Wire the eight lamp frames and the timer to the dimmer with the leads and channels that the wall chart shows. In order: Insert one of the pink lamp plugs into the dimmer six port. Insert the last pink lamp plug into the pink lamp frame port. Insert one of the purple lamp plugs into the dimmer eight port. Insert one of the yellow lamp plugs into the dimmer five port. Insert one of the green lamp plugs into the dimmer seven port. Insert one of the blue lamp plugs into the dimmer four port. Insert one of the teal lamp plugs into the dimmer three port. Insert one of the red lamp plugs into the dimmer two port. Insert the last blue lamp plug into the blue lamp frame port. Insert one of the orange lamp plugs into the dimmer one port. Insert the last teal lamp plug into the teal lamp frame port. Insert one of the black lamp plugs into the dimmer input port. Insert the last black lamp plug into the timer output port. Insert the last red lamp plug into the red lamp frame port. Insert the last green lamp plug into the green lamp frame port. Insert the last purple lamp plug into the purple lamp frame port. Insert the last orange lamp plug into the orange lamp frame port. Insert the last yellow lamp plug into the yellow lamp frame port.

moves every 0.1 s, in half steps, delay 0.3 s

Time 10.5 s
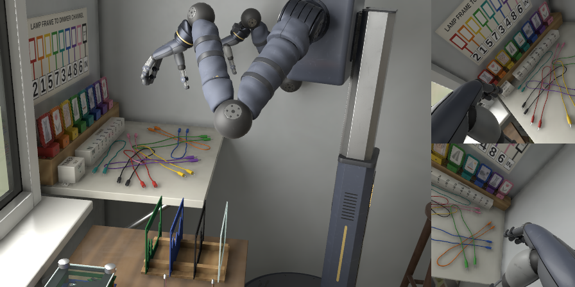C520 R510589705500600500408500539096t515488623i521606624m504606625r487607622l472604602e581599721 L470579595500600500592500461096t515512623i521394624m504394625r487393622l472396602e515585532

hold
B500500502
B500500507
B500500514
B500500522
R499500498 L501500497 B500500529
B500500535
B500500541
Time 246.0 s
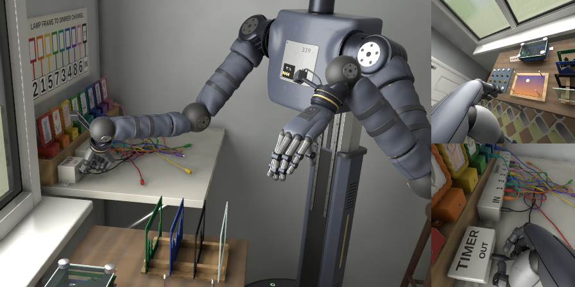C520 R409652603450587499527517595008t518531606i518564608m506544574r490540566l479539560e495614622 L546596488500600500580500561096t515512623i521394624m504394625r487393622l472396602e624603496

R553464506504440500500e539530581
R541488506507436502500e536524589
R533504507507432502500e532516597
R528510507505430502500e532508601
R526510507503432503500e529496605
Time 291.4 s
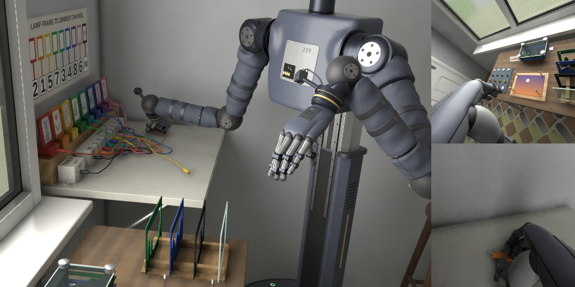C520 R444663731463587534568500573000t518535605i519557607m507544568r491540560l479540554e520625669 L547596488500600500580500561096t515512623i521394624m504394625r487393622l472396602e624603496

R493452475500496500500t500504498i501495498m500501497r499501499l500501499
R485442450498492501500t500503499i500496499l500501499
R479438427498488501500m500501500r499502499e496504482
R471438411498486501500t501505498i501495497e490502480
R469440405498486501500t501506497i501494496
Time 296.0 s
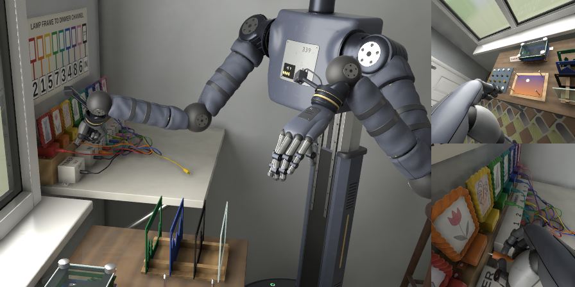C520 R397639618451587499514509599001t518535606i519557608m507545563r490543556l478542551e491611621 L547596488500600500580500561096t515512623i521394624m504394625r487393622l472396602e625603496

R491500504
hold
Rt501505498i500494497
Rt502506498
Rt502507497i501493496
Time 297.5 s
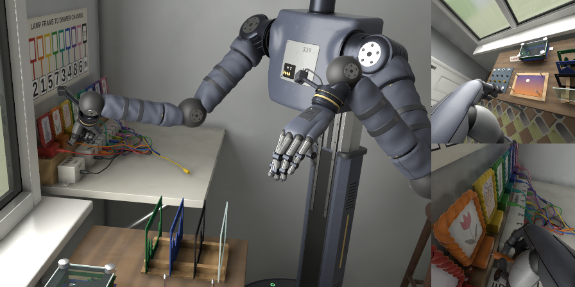C520 R394639618451587501519509598000t518536606i518557608m507545563r490543556l478542551e487607619 L547596488500600500580500561096t515512623i521394624m504394625r487393622l472396602e625603496

R484500504500508500500
R482500504500508500500
R480500503500508500500
R477500502
R475500503
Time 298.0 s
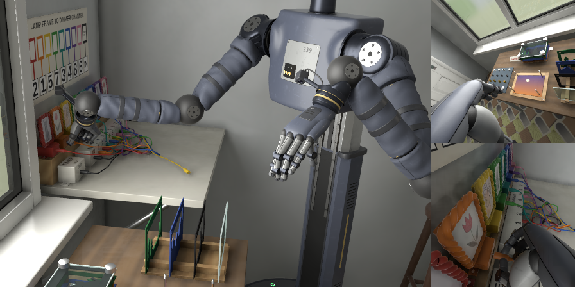C520 R393639618451587504525510596000t516536606i518557608m507545562r490543556l478542551e484604618 L547596488500600500580500561096t515512623i521394624m504394625r487393622l472396602e625603496

R474500504t504517491
R475500503
hold
hold
R485500501t504512493i503486492
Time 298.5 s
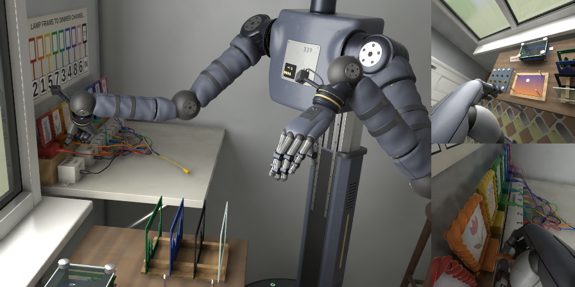C520 R390639618452587505527509596000t515537605i518557608m507545562r490543556l478542551e482601617 L547596488500600500580500560096t515512623i521394624m504394625r487393622l472396602e624603496

R487500500t501504498i501495498
R492500501t500499500i500501500
R498500501t501497501i500502500
R502502499t501496502i500503500
R506502498t500496501i499503500
Rt500498500
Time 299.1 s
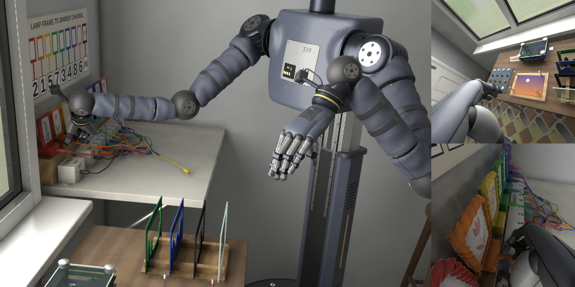C520 R390638618451587505527510596002t514536605i518559608m507545562r490543556l478542551e482601617 L547596488500600500580500561096t515512623i521394624m504394625r487393622l472396602e624603496

R504498500t500500499i500502500
R506492500t500500499i500502500m500500501r500500501l500500501
R513486500t501499500m500499505r500498503l501499503
R528476500500494500500t502498500i500500499m500498507r500499503l501497504
R546470502502488499500m500498508r500498506l500499504
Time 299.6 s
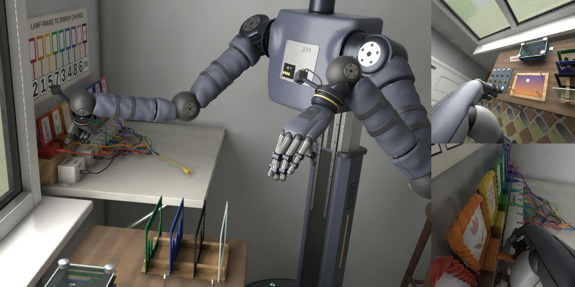C520 R391638618451587505527510596006t515533606i518563608m507545563r490543556l478542551e483602617 L547596488500600500580500561096t515512623i521394624m504394625r487393622l472396602e625603496

R569474506502476499500m500500506l500499502
R589482509502466499500t501500501m500500504r500500504l501500502e583576546
R599490514502458499500r500500502
R597496515503452501500r500500502l501500502
R587504514503446501500r500500502
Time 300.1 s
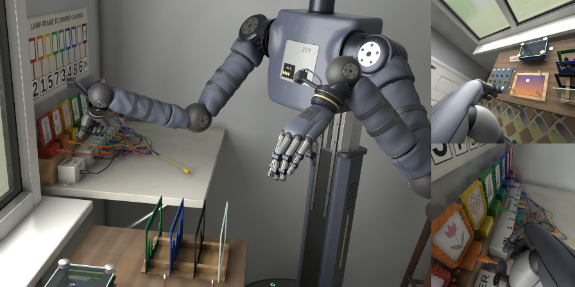C520 R406632619451587497510509599007t517531606i518563608m507543573r490540563l478539556e497616623 L547597488500600500580500561096t515512623i521394624m504394625r487393622l472396602e624603496

R574512515503440501500l500500502e585540594
R565518514503436501500r500500501l500500502e575526615
R561520514502434499500e573512620
R561520514500434500500e574498617
R561520514501434502500e574486617
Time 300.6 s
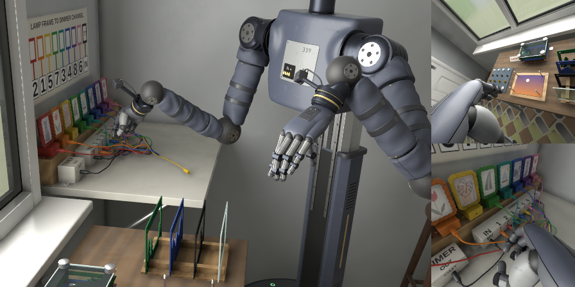C520 R429633622458587475459506591007t517531607i518563608m507543574r490541566l478539559e521629646 L547597488500600500580500561096t515512623i521394624m504394625r487393622l472396602e624603496

R560520512501434502500e568472620
R558520512501434502500e559456623
R558520512499434503500e548440623
R557520510499434503500e535426621
R555520511499436503500e519414619
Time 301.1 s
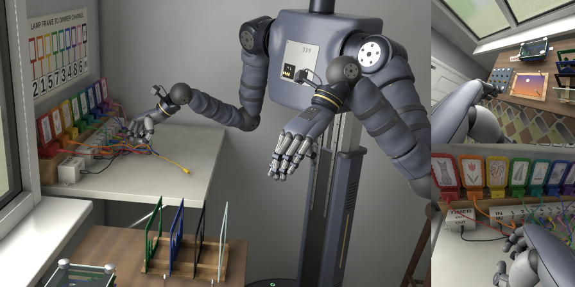C520 R446639624479587456413504550007t517531607i518563608m507543574r490540566l478539559e540623679 L547596488500600500580500561096t515512623i521394624m504394625r487393622l472396602e624603496

R555520511499436503500e500402613
R555520511499434503500e478388607
R555520511498434501500e452378595
R554524512496438501500e427370579
R551528511496442501500e416382555
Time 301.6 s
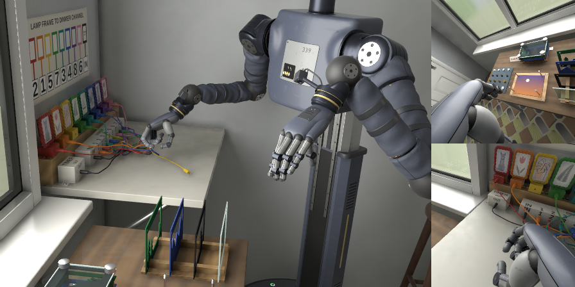C520 R463644627507587451401502490007t517531607i518563608m507543574r490540566l478539559e542599710 L547596488500600500580500561096t515512623i521394624m504394625r487393622l472396602e624603496

R548534508498454501500e436424528
R541536508501468502500e464468507
R530530506501482502500e489494500
R518522504500492500500e502504499
R510512503e504506499
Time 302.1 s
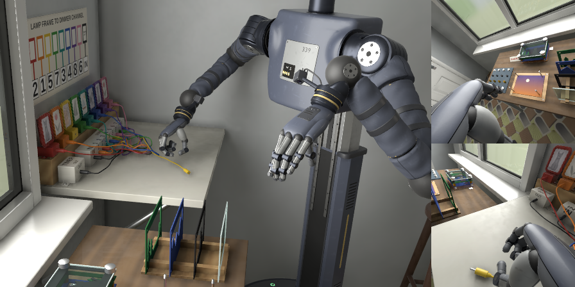C520 R478652629528587458416500445007t517531607i518563608m507543574r490540566l478539559e527576722 L547597488500600500580500561096t515512623i521394624m504394625r487393622l472396602e624603496

R503504501500498500500e502502499
hold
hold
R507510491500504500500
R513520482500508500500
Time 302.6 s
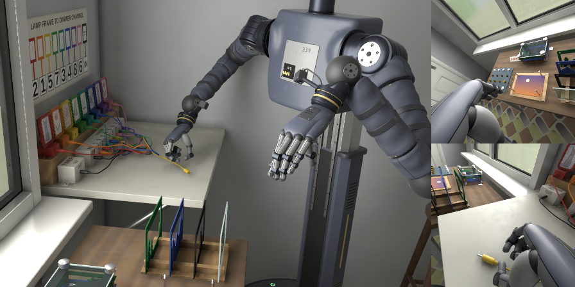C520 R481655630529587460419500442007t517531607i518563608m507543574r490540566l478539559e527576722 L547596488500600500580500561096t515512623i521394624m504394625r487393622l472396602e625602496

R516528479500508500500
R514530480500506500500
R508528488
R504522494
R501512497
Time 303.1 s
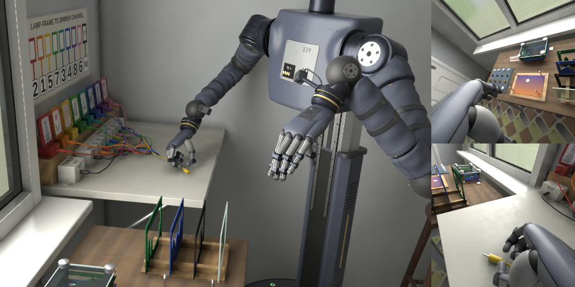C520 R484660626527587458416500446007t517531607i518563608m507543574r490540566l478539559e534586718 L547596488500600500580500561096t515512623i521394624m504394625r487393622l472396602e625603496

Rt500499500
hold
hold
Rt499499501
Rt499504501i500496501
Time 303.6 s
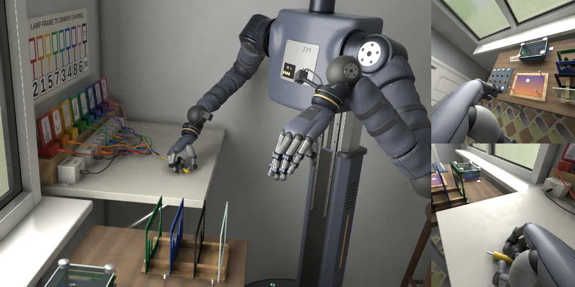C520 R484663625527587458416500446007t518531606i518563607m507543574r490540566l478539559e535588717 L547596488500600500580500561096t515512623i521394624m504394625r487393622l472396602e625603496

hold
Ri501496500
Rt500503500i501495500
hold
Rt500500499i500498499
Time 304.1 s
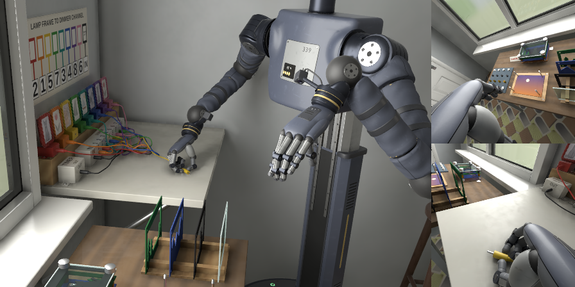C520 R484663625527587458416500446002t518534606i518559608m507543574r490540566l478539559e535588717 L547596488500600500580500561096t515512623i521394624m504394625r487393622l472396602e625603496

Rt500503498i501496498m500500498r500500498l501500498
Rt500506497i501493497m500500497r500500497
Rt500507497m500500497r500500497l501500497
Rm500500497r500500497
Ri501494497m500500497r500500497l501500498
Rm500500497r500500497l500500498
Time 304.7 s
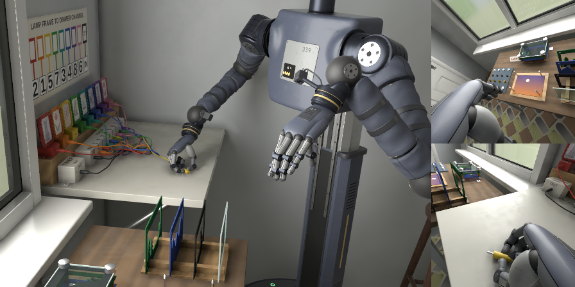C520 R484663625527587458416500446000t518535605i519556607m507543571r490540564l479539558e535589717 L547596488500600500580500561096t515512623i521394624m504394625r487393622l472396602e625603496

hold
R501498502t500508496i501492496m500500497r500501497l500501498
R501490502t500509496m500500497l500501498
R494474502500506500500t500508497m500500497r500501497l500501498
R482460504500518500500t501505498i501495498m500501498l500501498
R466454506500534500500t501504498i501496498r500501498
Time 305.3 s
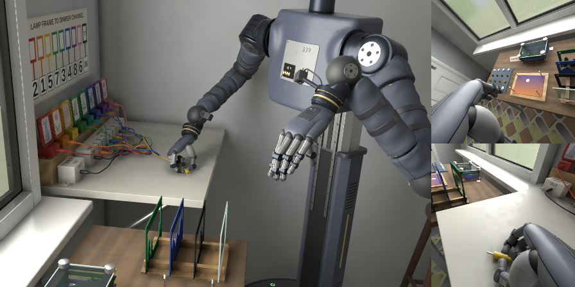C520 R484662625527587458416500446000t518535606i519556607m507543566r490541559l479540553e535588717 L547596488500600500580500561096t515512623i521394624m504394625r487393622l472396602e625603496

R446456510500548500500m500501499l500501499
R434460512500560500500t500505498i500495497r500502499
R428464514500566500500t500504498i500496498
R428468512503568501500t500505498i501495498
R427472510503568501500t501506497i501494497
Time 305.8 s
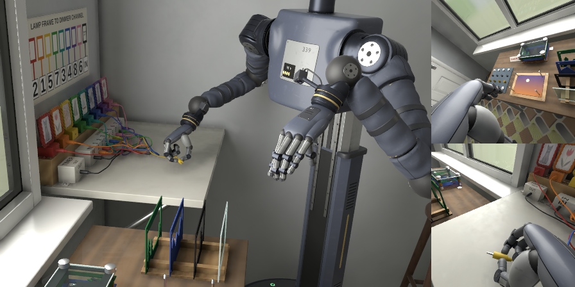C520 R475652627514587452404500473001t518535606i519556608m507544563r490542556l478541551e553601707 L547596488500600500580500561096t515512623i521394624m504394625r487393622l472396602e625602496

R429478510502568499500t501507497e481572398
R429484510502568499500t501508497i502492496e446550431
R426486508502568499500t501509496i502492495e426538446
R424486509502568499500i502491495e411532446
R424486507502568499500e407532428
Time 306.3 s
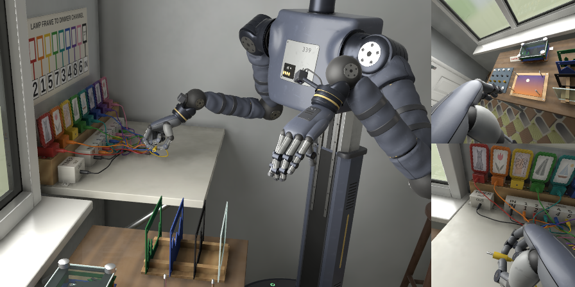C520 R454644630483587454407501536000t518535606i519556608m507545563r490543556l478542551e554622680 L547597488500600500580500561096t515512623i521394624m504394625r487393622l472396602e624603496

R425486505502566499500e399524425
R425486505502566499500e397512419
R424486507502568499500e394500416
R424486507502568499500e394488412
R424486507502566499500e393476410
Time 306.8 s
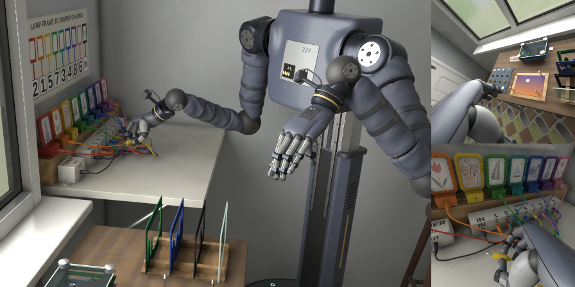C520 R433641633459587473446501584000t518535606i520556608m507545563r490543556l478542551e528629661 L547596488500600500580500561096t515512623i521394624m504394625r487393622l472396602e624603496

R426490507502556499500
R427496506502544499500
R434504508499528498500
R443508508500512500500
R460506507
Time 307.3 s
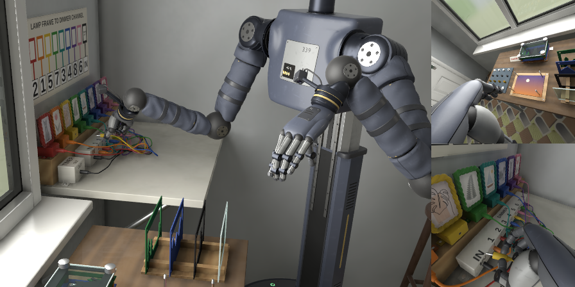C520 R412638636452588501502500600000t518535606i520556608m507545563r490543556l478542551e502622639 L547597488500600500580500561096t515512623i521394624m504394625r487393622l472396602e625603496

R475502503
R489500500t502508496i500492495
Rt501505498i499495497
R500500500t501504498i499496498
hold
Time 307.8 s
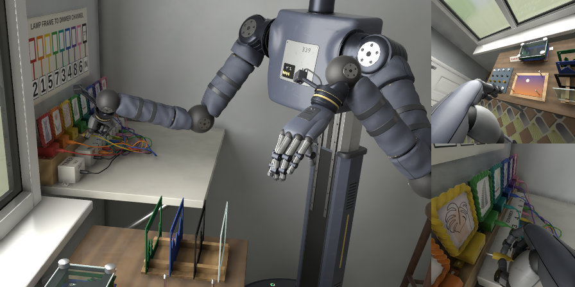C520 R400639637453588505511500599000t518535606i520556608m507545563r490543556l478542551e494617636 L547596488500600500580500561096t515512623i521394624m504394625r487393622l472396602e625603496

hold
Rm500500501
hold
hold
hold
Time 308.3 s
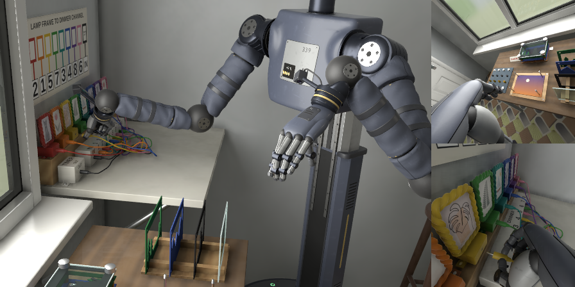C520 R400639637453588505511500599001t518535606i518557608m507545563r490543556l478542551e494617636 L547596488500600500580500561096t515512623i521394624m504394625r487393622l472396602e624603496

R498500501
R494500502500504500500
R491498504501506502500
R488496502501504502500
R485498501
R488500502498502501500
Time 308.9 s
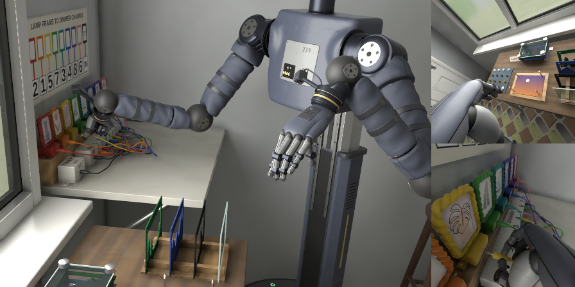C520 R399639638452588507513500599001t518535606i518557608m507545564r490543556l478542551e493616635 L547596488500600500580500561096t515512623i521394624m504394625r487393622l472396602e624603496

R493500503
R494498502
Rt501505498i501495497
Rt501506498i501494497m500500499
Rt502507497i502493496
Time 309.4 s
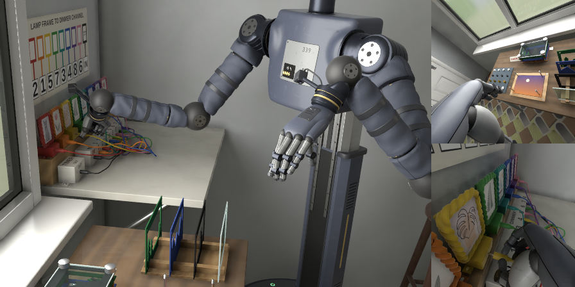C520 R397639638452587507515501599001t518535606i518557608m507545564r490543556l478542551e491615634 L547596488500600500580500561096t515512623i521394624m504394625r487393622l472396602e625603496

Rt502508497
Rt502509496i501492495
R497500499i501491495
hold
Rt503514492i503487491
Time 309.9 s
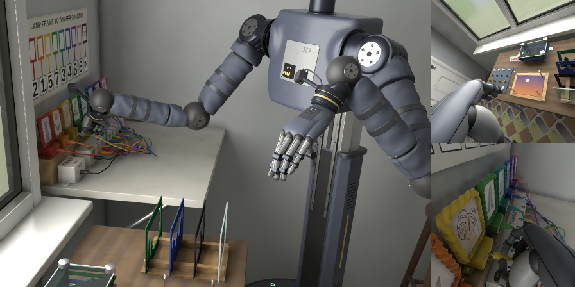C520 R397639638452587507515501599000t517535606i519556608m507545563r490543556l478542551e491615634 L547596488500600500580500561096t515512623i521394624m504394625r487393622l472396602e624603496

R497502499t503517490i503484489
R495502498500502500500i503483489
R493500498502504499500
R491500499500506500500t503517490
R489500500500506500500
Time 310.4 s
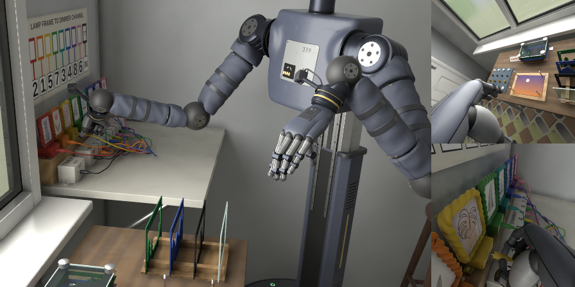C520 R396639638452587507515501599000t518536606i519556608m507545563r490543556l478542551e490614634 L547596488500600500580500561096t515512623i521394624m504394625r487393622l472396602e624603496

R490500502500506500500
R490498502500504500500
R490500502500504500500
R485500501500506500500
R484500502500508500500
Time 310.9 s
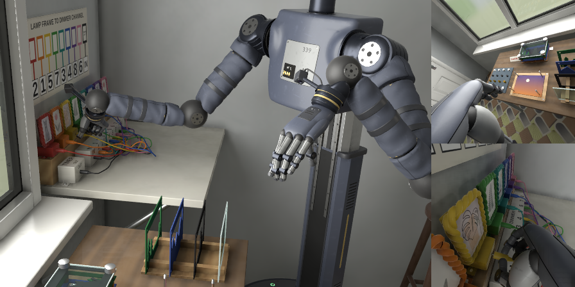C520 R395639638452587510520500598000t517536606i519556608m507545563r490543556l478542551e488612632 L547596488500600500580500561096t515512623i521394624m504394625r487393622l472396602e624603496

R482500503500508500500
R479500501500506500500
R475500501
R477500500
R477500500
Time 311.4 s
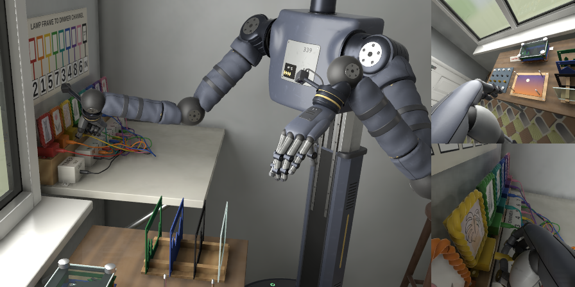C520 R394639638453588513526500596000t516536605i519557608m507545563r490543556l478542551e485609630 L547596488500600500580500561096t515512623i521394624m504394625r487393622l472396602e625603496

L494500500
hold
hold
hold
R484500502t504512495i502487493
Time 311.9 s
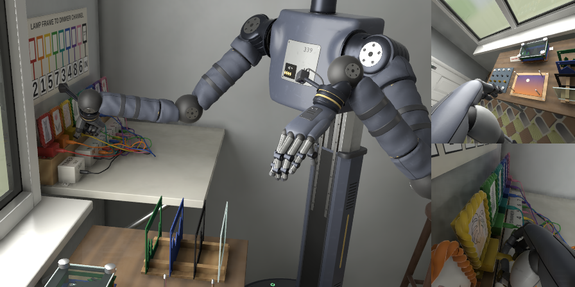C520 R393639638454588513527500596000t514537605i519557608m507545563r490543556l478542551e484608630 L547596488500600500580500560096t515512623i521394624m504394625r487393622l472396602e624603496

R485500501t501503498i501496498
R491500499t500499500i499500500
R499502498t501497500i497502499
R506502498499500498500t501496502i499503500
R508502499t500495502i499505500m500500501
Rt501488501i498514499m500499505r500500503l500499501
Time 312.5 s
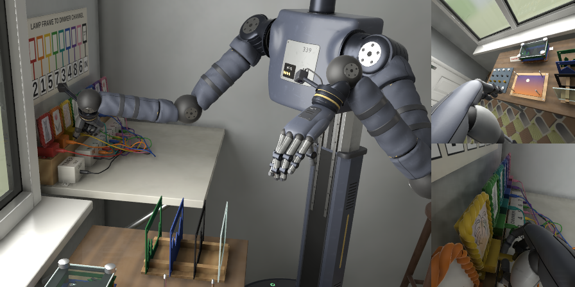C520 R392639638453587513527500596000t513536605i519558609m507545563r490543556l478542551e484608630 L547596488500600500580500561096t515512623i521394624m504394625r487393622l472396602e624603496

R504500500t500483503i497520501m500500506r500498506l501498505
R504496500t500484511i497523514m500500506r500496505l500499504
R508490499t500482516i498516516m500500506r500498505l500499503
R516478498t501488512i500507510r500499505l501498503
R531468497500498500500m499500503r500501503l501499503
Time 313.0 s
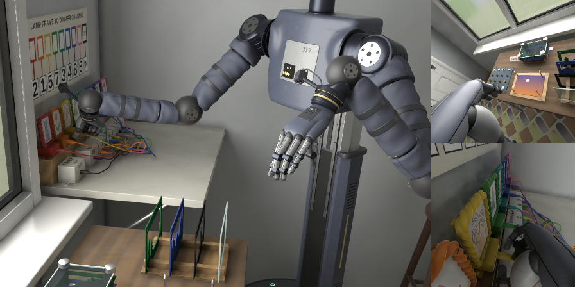C520 R393639638454588513527500596026t514520609i516577610m507544568r490542560l478540554e485609630 L547596488500600500580500561096t515512623i521394624m504394625r487393622l472396602e624603496

R552462496499492498500r500500502
R572460492501486497500t500499500m500500501l500500501e546540525
R588460490501482497500l500500501
R596462489499480496500t500499500l500500501
R598464489499478496500e566536511
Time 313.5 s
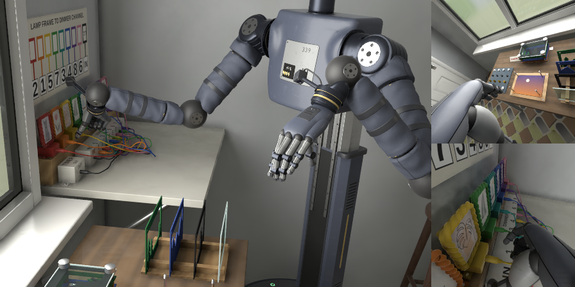C520 R402631637454588510523501597046t515505623i515589624m506544574r490540566l479539558e492615633 L547596488500600500580500561096t515512623i521394624m504394625r487393622l472396602e624603496

R598464489500478496500e575532484
R601462490500478496500e580528463
R601462490500480496500e581522459
R596464489502480495500e575514461
R586468491502482495500e568508466
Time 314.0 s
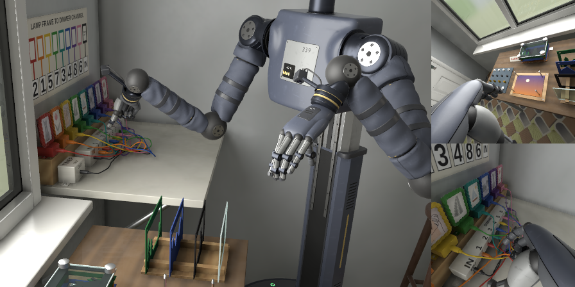C520 R428621634455589501503501600047t515504623i515589624m506544574r490540566l479539559e512625633 L547596488500600500580500561096t515512623i521394624m504394625r487393622l472396602e624603496

R564478493501486497500e550504475
R539486496499492498500e530502484
R516494498499496498500e512500491
Re503500497
hold
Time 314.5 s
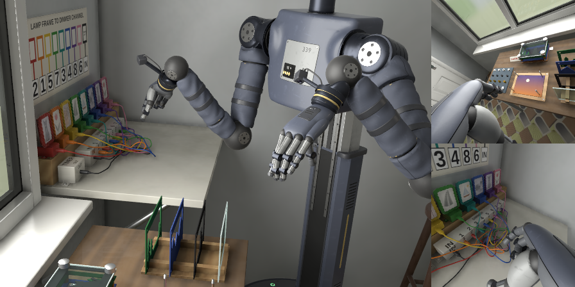C520 R451612631458590494486500599047t515504623i515589624m506544574r490540566l479539559e527628626 L547596488500600500580500561096t515512623i521394624m504394625r487393622l472396602e624603496

R500500500
hold
hold
hold
hold
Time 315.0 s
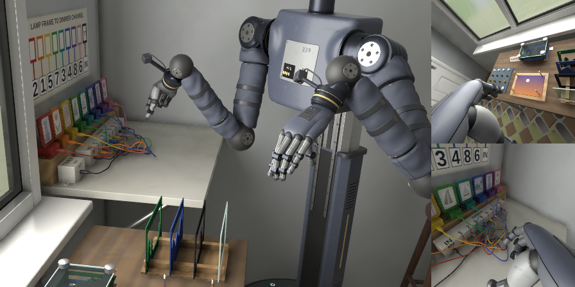C520 R452612631458591493486501599047t515504623i515589624m506544574r490540566l479539559e528628625 L547596488500600500580500561096t515512623i521394624m504394625r487393622l472396602e624603496

hold
hold
hold
hold
hold
